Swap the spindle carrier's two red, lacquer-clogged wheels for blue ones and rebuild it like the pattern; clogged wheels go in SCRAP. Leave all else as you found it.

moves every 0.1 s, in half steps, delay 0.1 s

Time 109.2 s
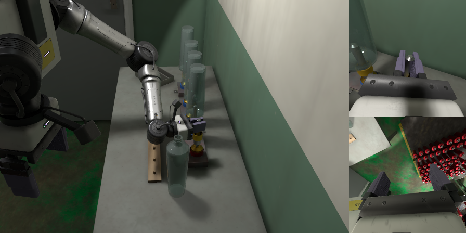C536 R449592342500600500485500401094e370557325 L531680493595500530530500405015e470640548

L444522448500520500500e494512484
L438536436500530500500e492516478
L440546430500534500500e488522474
L446554432500534500500e484526470
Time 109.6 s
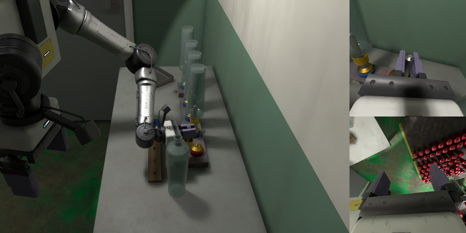C536 R449592342500600500485500401094e370557325 L521685483599500517517500401015e469642545

L460558440500528500500e484526466
L474554452500522500500
L486544472500514500500
L494530488
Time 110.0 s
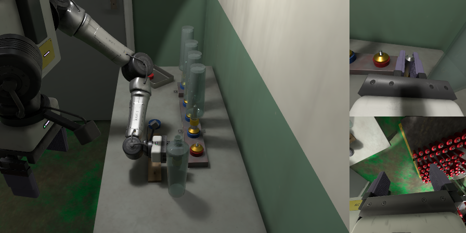C536 R449592342500600500485500401094e370557325 L512697470600499496496500400015e466648538

L498520496
L500512498
hold
hold
